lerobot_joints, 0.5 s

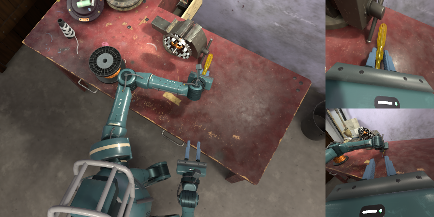R joints 39 -9 -39 122 -142 71 1, 377 167 177, 32 93 -15, 94 -33 -1, 28. L joints 80 72 -84 100 35 -85 -93, 525 531 18, 42 66 -62, 83 -55 -2, 20. Torso joints 162. Camera 320 -15 1256, -3 32 -95, 97 -21 -10
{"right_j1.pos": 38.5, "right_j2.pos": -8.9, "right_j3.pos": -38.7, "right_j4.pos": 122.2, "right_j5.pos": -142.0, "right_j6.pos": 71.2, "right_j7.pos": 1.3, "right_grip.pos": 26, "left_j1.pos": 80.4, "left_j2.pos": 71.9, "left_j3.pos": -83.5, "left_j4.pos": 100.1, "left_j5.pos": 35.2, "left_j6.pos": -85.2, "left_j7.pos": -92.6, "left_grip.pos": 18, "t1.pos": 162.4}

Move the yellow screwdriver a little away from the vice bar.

{"right_j1.pos": 49.5, "right_j2.pos": -10.7, "right_j3.pos": -47.5, "right_j4.pos": 109.5, "right_j5.pos": -145.6, "right_j6.pos": 62.2, "right_j7.pos": 9.9, "right_grip.pos": 26, "left_j1.pos": 83.3, "left_j2.pos": 71.2, "left_j3.pos": -80.9, "left_j4.pos": 101.5, "left_j5.pos": 43.3, "left_j6.pos": -92.0, "left_j7.pos": -93.7, "left_grip.pos": 0, "t1.pos": 162.1}
